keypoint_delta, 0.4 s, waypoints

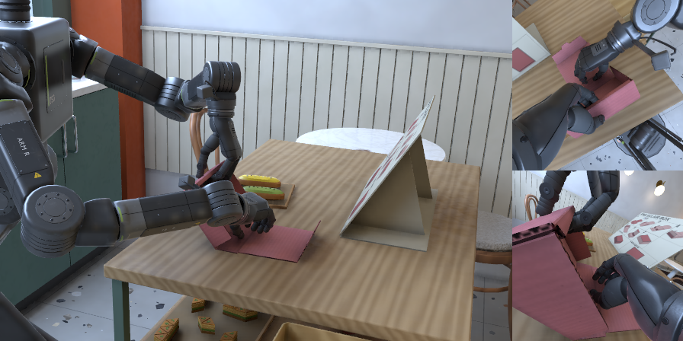R -5 560 1257, -1 88 47, 58 -38 72, 19, tips 14 32 123, 21 66 125, 4 66 125, -13 67 122, -27 69 109. L -101 455 1306, -57 82 1, -77 -53 34, 4, tips 16 -41 123, 24 -60 125, 4 -60 124, -12 -58 121, -27 -60 109. Base. Camera 1443, 1 32 95, 100 -4 0

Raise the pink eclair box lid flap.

R500509500488506487507494511t501483502i500500500m500500500r500500500l500500500 L539499486480480503470479508t501473487i496522489m500503498r500503499l500501499 B500500500
